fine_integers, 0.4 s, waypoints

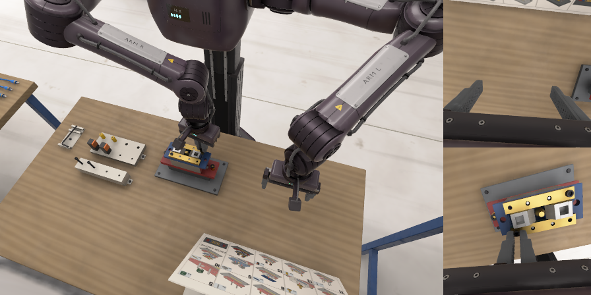R 351 84 150, 0 -1 -100, -15 -99 1, 8. L 423 362 172, 0 0 -100, 1 -100 0, 110. Base. Camera 709 287 857, -46 -18 -87, -31 95 -3
35092,8438,14984,31253,-2369,54,842,42328,36181,17179,31403,97,-22,11000,0,0,0

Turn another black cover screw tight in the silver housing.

35354,8859,14907,28131,-13879,73,1842,42307,36154,17205,31408,95,-19,11000,10,-6,0
